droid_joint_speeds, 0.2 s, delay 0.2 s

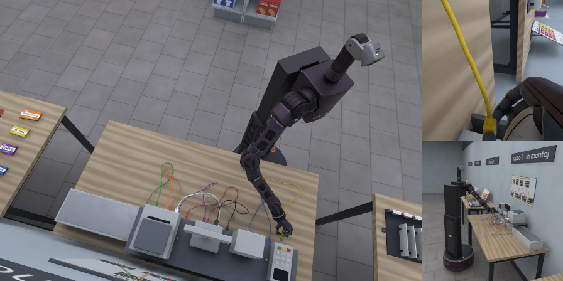R joints 15 46 -45 73 -13 -11 9, 519 -324 861, 56 -46 -69, 64 77 0, 4, tips 14 27 90, 15 50 92, 6 38 53, -9 36 47, -18 35 43. Torso joints 843. Base. Camera 426 -771 2210, -36 23 -90, 43 90 6

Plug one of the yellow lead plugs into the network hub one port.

[0.08, -0.37, 0.38, -0.71, -0.25, 0.52, -0.17, 1.00, 0.000, 0.000, 0.000, 0.000, 0.000, 0.000, 0.000, 0.000, 0.000, 0.000, 0.000, 0.000, 0.000, 0.000, 0.000, 0.000, 0.000, 0.000, 0.00]
